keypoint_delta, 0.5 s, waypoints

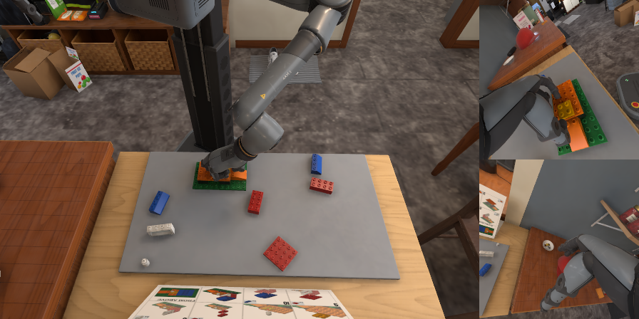R -420 268 480, 0 100 0, -45 0 -90, 96, tips 17 -13 122, 29 106 123, 6 107 125, -18 107 121. L -57 686 445, 0 100 7, 99 -1 12, 28, tips 17 -16 109, 27 -77 110, 6 -44 73, -13 -40 65. Base. Camera 743, -1 81 58, 100 2 0

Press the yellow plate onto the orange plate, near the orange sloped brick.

R500500500t500500500 L463471513521501485479500480t500514514i501485515m500500501r500500501
